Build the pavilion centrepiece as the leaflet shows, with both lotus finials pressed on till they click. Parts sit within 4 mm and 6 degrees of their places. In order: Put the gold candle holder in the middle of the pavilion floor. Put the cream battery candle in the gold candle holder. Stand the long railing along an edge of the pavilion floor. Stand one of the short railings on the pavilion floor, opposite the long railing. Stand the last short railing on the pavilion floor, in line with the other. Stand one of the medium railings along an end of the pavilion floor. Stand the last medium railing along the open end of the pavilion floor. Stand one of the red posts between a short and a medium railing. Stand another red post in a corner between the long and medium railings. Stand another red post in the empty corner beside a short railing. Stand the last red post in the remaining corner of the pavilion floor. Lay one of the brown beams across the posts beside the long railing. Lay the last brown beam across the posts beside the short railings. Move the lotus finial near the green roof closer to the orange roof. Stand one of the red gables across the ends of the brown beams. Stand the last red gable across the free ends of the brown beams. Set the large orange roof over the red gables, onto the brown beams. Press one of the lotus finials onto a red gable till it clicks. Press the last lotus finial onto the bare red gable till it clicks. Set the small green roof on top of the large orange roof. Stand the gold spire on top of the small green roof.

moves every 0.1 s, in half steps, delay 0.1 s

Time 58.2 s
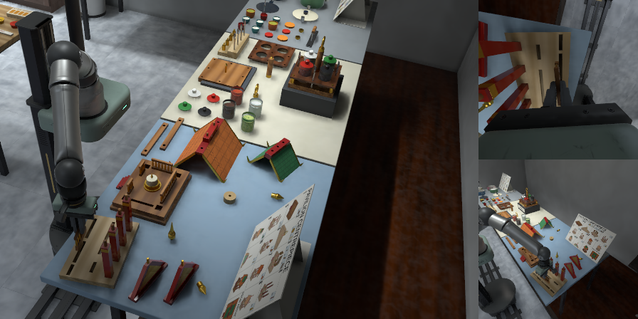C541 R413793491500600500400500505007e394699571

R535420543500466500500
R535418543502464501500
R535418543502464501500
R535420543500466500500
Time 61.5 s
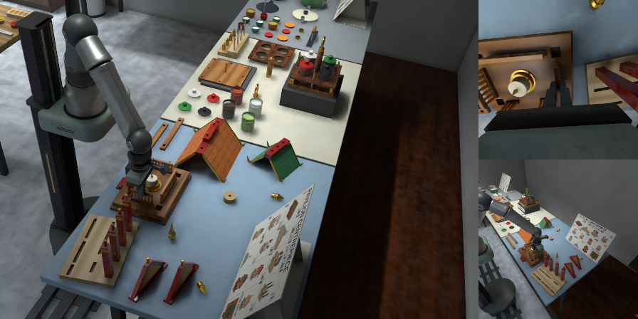C541 R450804538500600500471500404007e403685586

hold
hold
R500500500500500500515
hold
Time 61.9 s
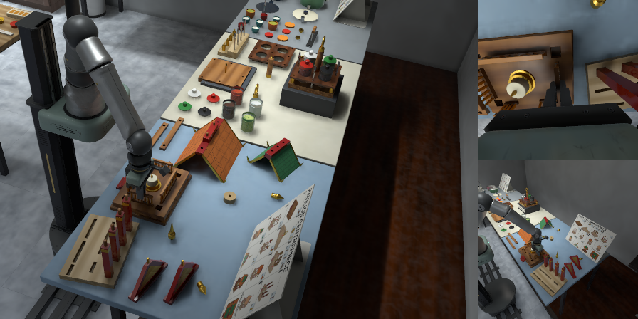C541 R450805538500600500471500404008e403685586

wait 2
R500498500
R500480500
R500458497
R496438489500498500500
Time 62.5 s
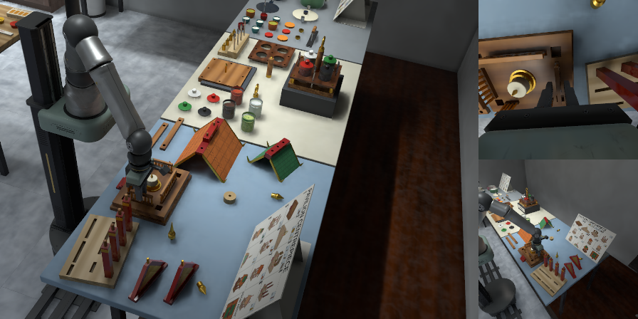C541 R450803538500600500471500404022e403685587

R492424478500496500500e475480518
R492416467500494500500
R490416460500494500514
R488420456500494500500
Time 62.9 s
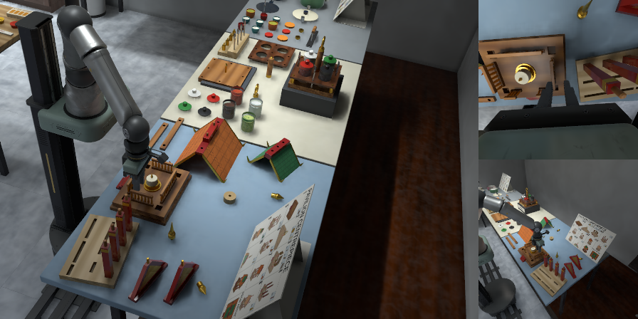C541 R449787534500600500473500404022e398680591

R485424450500492500500
R482434438500490500500
R481456429500488500500
R484496439500490500500
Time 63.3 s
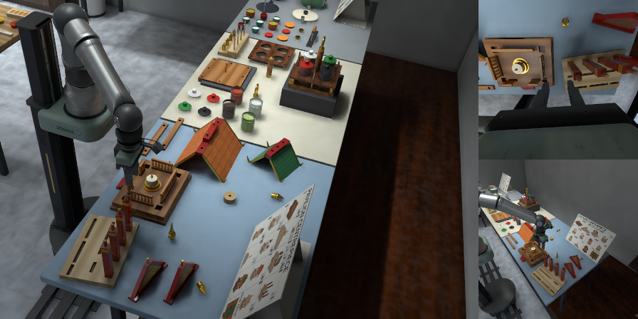C541 R446770522500600500479500402036e396680591

R488530458500494500500
R496540481
R498534493
R500518500
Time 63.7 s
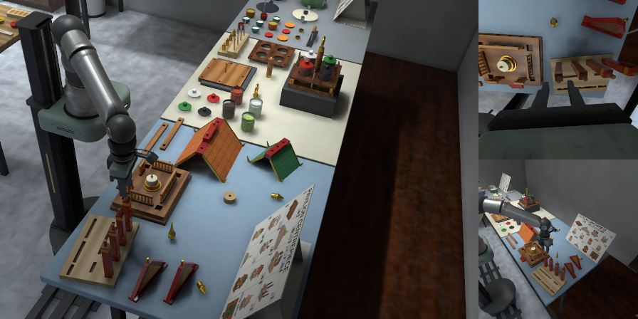C541 R443773513500600501484500401036e396685584

hold
hold
hold
R500520500
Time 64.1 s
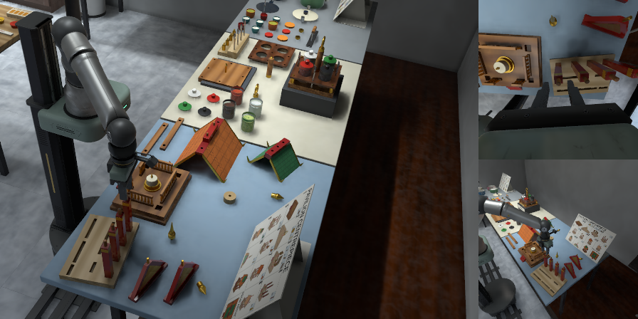C541 R443776513500600500484500401036e396686583

R500540500
R498552499
R498554499
R500546500e497516482
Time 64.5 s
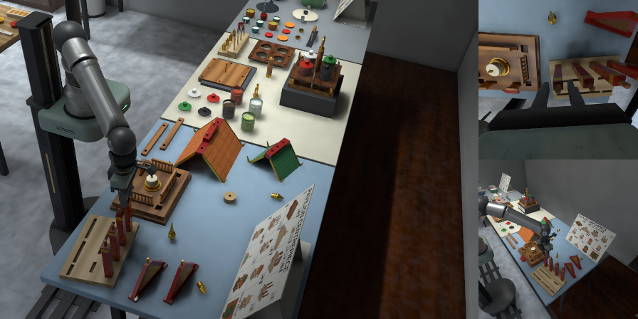C541 R443784513500600500484500401036e397688581

R500534500e496512486
R500518500
R502510501
hold
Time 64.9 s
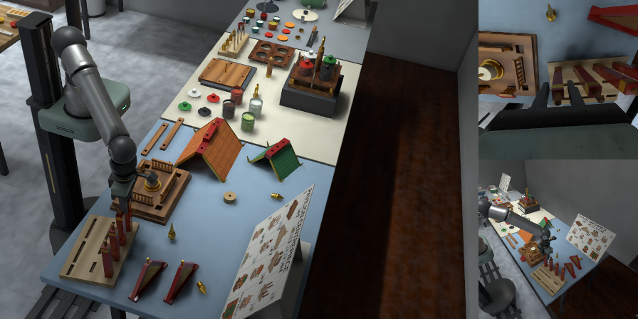C541 R443791513500600500484500401036e396691578

hold
R498500499500500500464
hold
R500500500
hold
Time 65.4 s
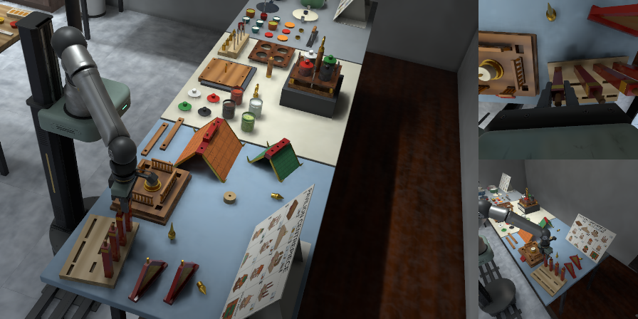C541 R443791513500600500484500401019e397691578

hold
hold
R500478500
R500454503
R500434521
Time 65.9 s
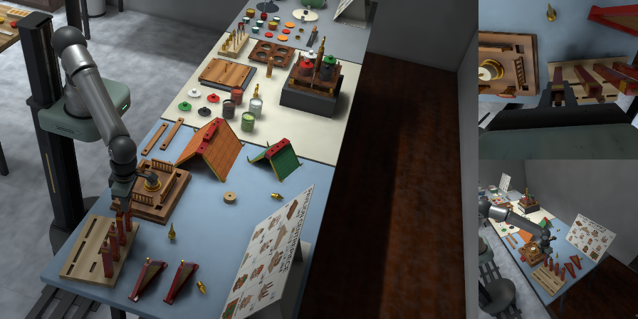C541 R443790513500600500484500401019e396690578

R504428542500502500500
R505432565500504500500
R508442580500504500500
R507454590502506501500
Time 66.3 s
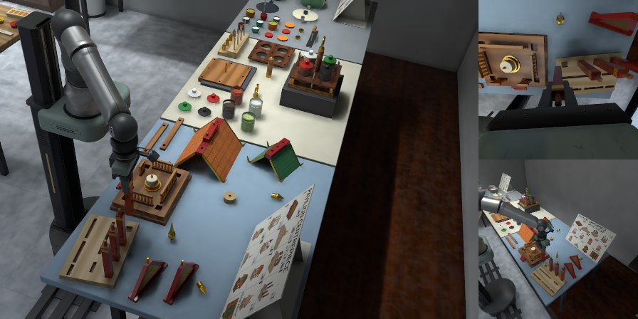C541 R444775521500600500483500402019e395681589

R508464596503506500500
R508470599503506500500
R508474599500506500500
R510476600500504500500
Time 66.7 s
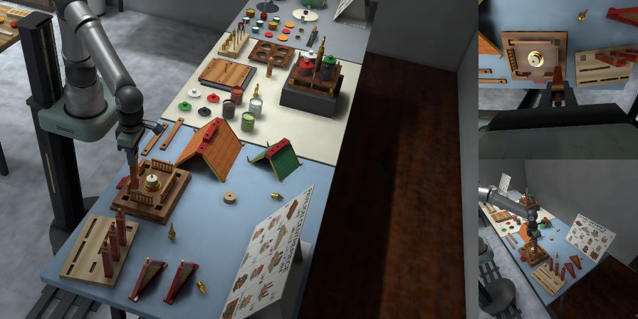C541 R445766542500600500478500402019e393670606

R508476599502504501500
R508474599502506501500
R510474600502506501500
R508478599503506500500
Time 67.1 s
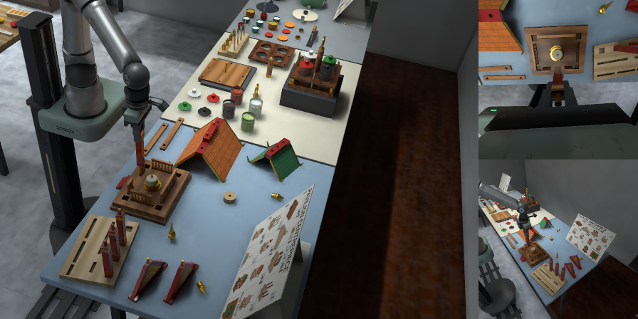C541 R447761564500600499475499403019e392664624

R508490593503506500500
R505532562
R504576527
R502592504500500500500
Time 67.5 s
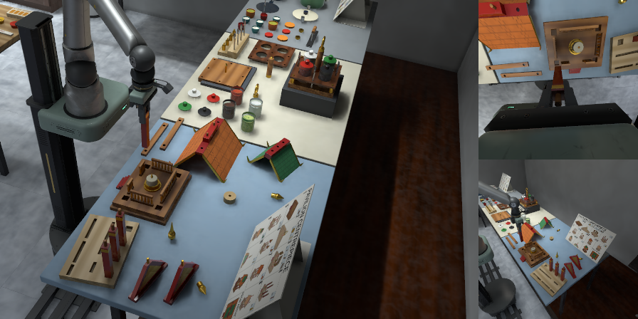C541 R448761583500600500471500404019e390662638

R499584502
R499564502
R501542498e504510464
R500520500
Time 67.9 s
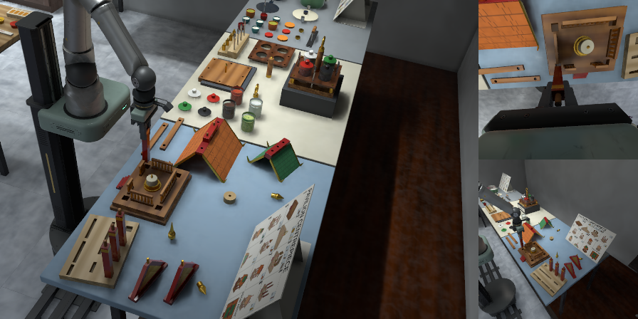C541 R448779583500600500471500404019e394664627

hold
hold
hold
R501508498
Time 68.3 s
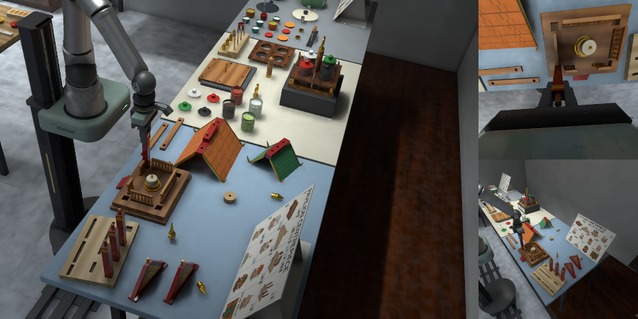C541 R448782583500600500471500404019e393664625

R501516498
R500522500
R499522502
R500524500
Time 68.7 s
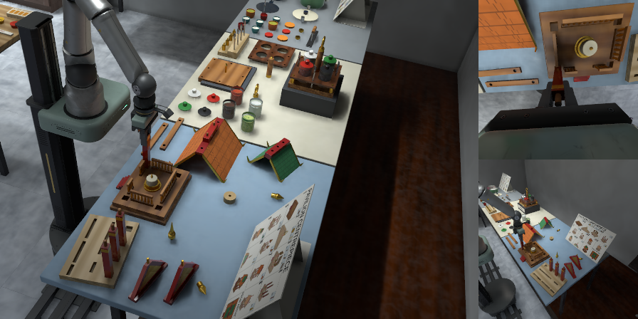C541 R449785583500600500471500404019e394665622

R500526500
R500516500
R500504500
hold
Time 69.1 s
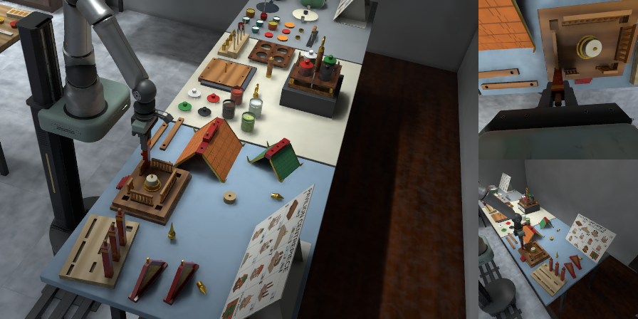C541 R449789583500600500471500404019e396666619

R500502500
R500502500500500500515
hold
hold
hold
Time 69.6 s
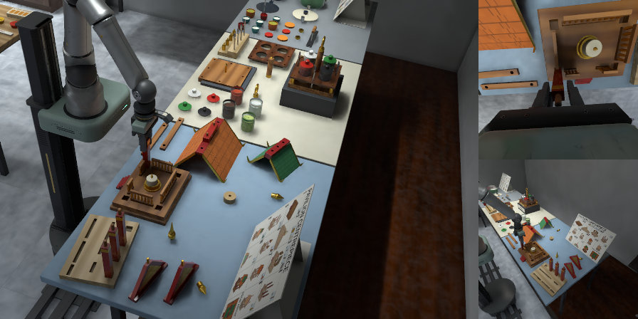C541 R449789583500600500471500404034e396666618

R500498500
R500484500
R500464500
R500444500
R500434500
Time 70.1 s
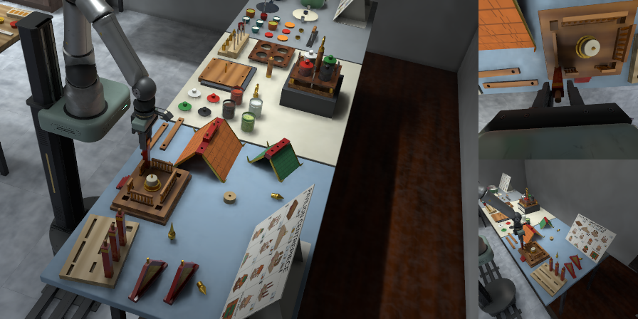C541 R449786583500600500471500404034e395665622

R500432500
R500438500
R500454500
R500470500
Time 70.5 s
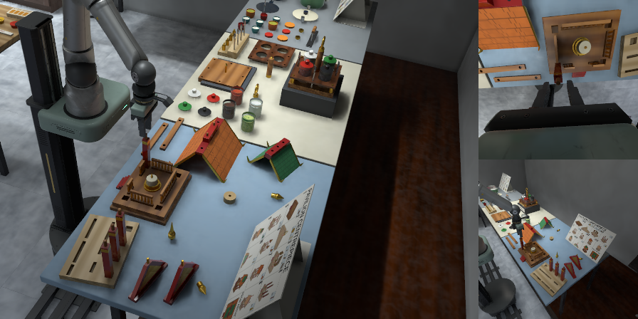C541 R449771583500600500471500404034e391663633

R500486500
R500496500
hold
hold
B500499500
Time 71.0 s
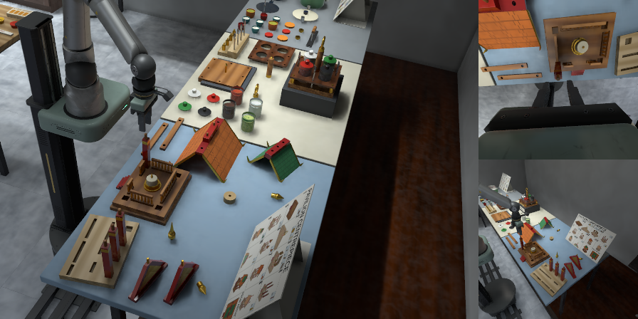C541 R449767583500600500471500404034e391662635

B500492500
B500478500
B500463500
B501452500
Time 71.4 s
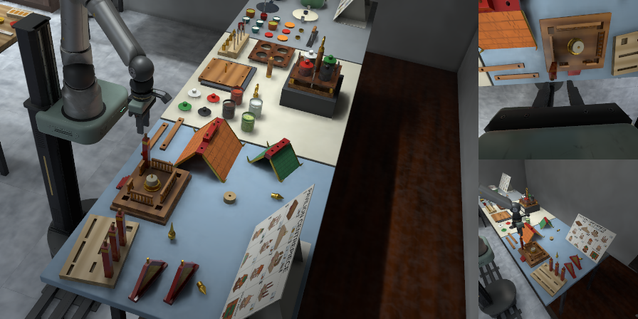C541 R447767578500600500471500404034e389662631

B501445499
B500444499
B500447500
B501456500
